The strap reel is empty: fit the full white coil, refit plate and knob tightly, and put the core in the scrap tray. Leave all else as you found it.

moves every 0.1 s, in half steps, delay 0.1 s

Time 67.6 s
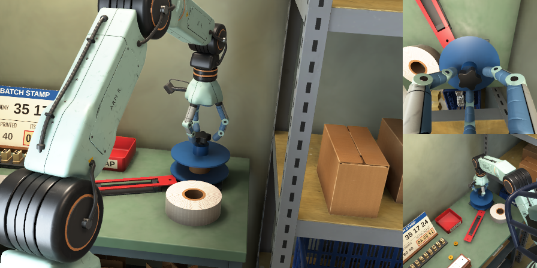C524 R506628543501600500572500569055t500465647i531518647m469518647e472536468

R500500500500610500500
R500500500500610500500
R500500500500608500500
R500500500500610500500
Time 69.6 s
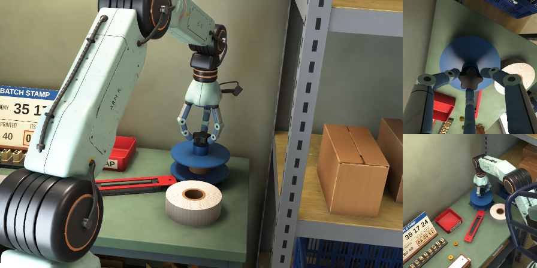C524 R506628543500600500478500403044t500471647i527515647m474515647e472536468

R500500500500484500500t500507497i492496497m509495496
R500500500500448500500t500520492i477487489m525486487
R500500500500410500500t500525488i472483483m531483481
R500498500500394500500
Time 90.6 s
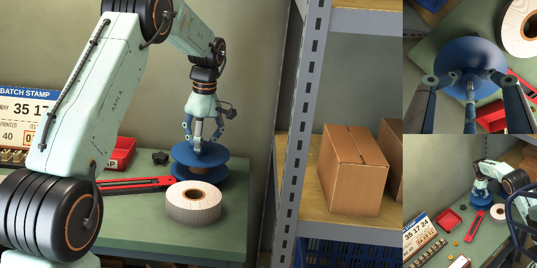C524 R506635543500600500405500469034t500476646i522514646m479513646e473538470

R498420499t500524488i472481482m528483482
R489422487t500527485i469479478m531481478
R474442470t500530483i465478475m534479475
R456472449t500531481i464477473m535478473
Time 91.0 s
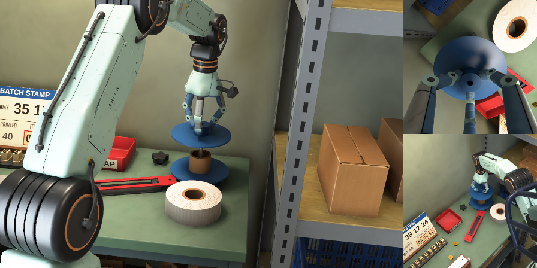C524 R506620542500600501405500469033t500476646i522513646m479513646e471533466

R442498434
R434514424t500531482
R433522421
R435522423
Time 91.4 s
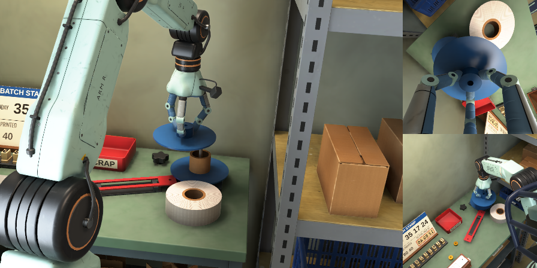C524 R494618528500600501405501469033t500477646i522514646m480513646e463521454

R434522424
R434522424
R434524424
R436530425
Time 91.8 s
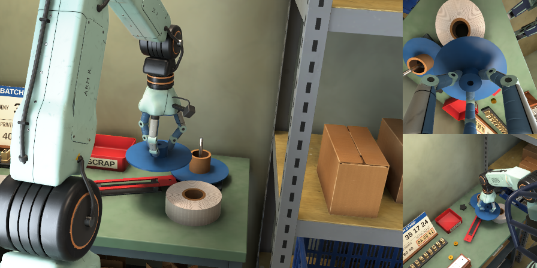C524 R479624511501600501405501469033t500477646i522514646m480513646e456513442

R440538430
R449556441
R462576455
R476584474
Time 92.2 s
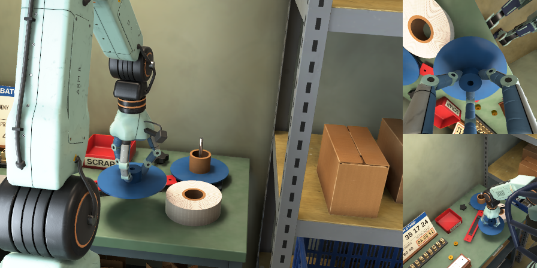C524 R466633496501600501405501469033t500477646i522514646m480513646e452510435

R489580487
R496564495
R498542499
R499522497
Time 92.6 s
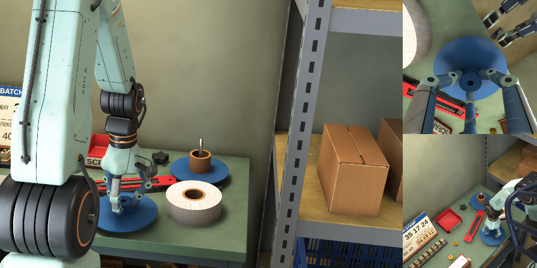C524 R463651492500600500405500469033t500477646i522514646m480513646e453515446

R501508498
hold
Ri465476473m534477473
hold
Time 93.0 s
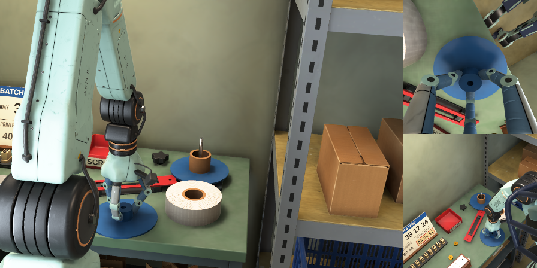C524 R463654492500600500405500469033t500477646i522514646m480513646e453516448

R500502500t500516493i480486490m519487490
R500502500500502500500t500501500i499500500m501500500
Rt500498500i501501500m498501500
R500502500t500497500i503502500m497502500
R500488500t500489500i508505500m491505500
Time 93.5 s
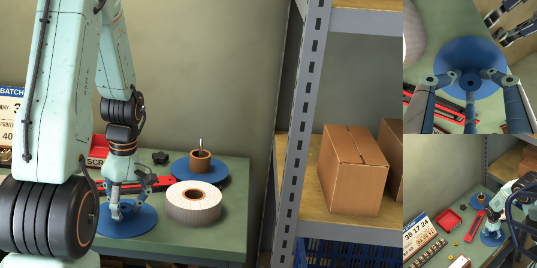C524 R463654492500600500405500470038t500474646i524515646m478514646e453516448

R500466500500498500500t500477500i519510500m481510500
R504442505t500482500i515507500m485508500
R511420513t500491500i509504500m491504500
R525416532i502501500
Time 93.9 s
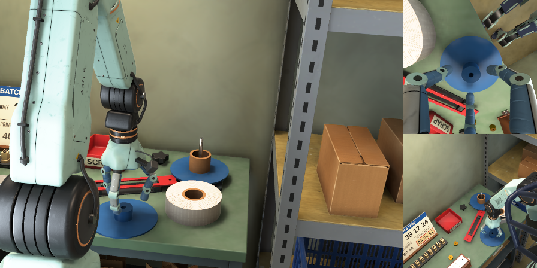C524 R464644493500600500405500469074t500454646i539523646m462523646e452513442

R546432552
R559454569
R565470577
R567478579
